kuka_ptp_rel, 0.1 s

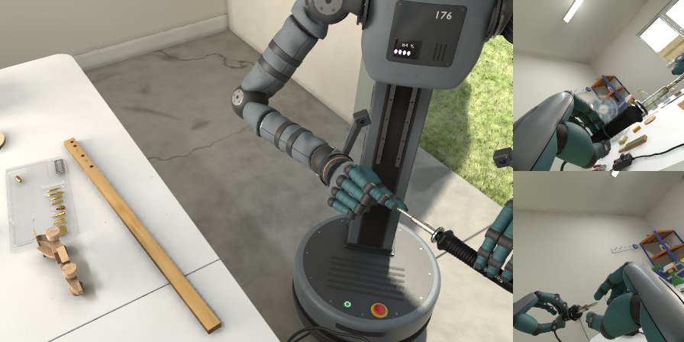R joints 16 36 -47 112 89 32 -3, 484 -28 212, 60 80 2, 60 -46 65, 10, tips 15 29 124, 15 65 125, 7 43 73, -10 41 65, -22 40 59. L joints 57 56 -66 104 153 10 -85, 576 96 219, 69 -44 -57, -45 37 -82, 15, tips 16 -31 124, 21 -61 125, 4 -61 126, -12 -60 121, -28 -57 109. Torso joints 636. Camera 1064 -104 771, -73 -17 -67, -22 98 0

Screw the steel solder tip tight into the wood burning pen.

R: PTP_REL {A1 0.59, A2 1.68, A3 -1.04, A4 -0.52, A5 -3.86, A6 1.23, A7 2.79}
R: GRIP(9.2)
R: SET_little({little_x 0.9, little_y -0.6, little_z 0.5})
L: PTP_REL {A1 0.01, A2 -0.02, A3 -0.01, A4 -0.05, A5 0.00, A6 -0.02, A7 0.00}
L: GRIP(0.8)
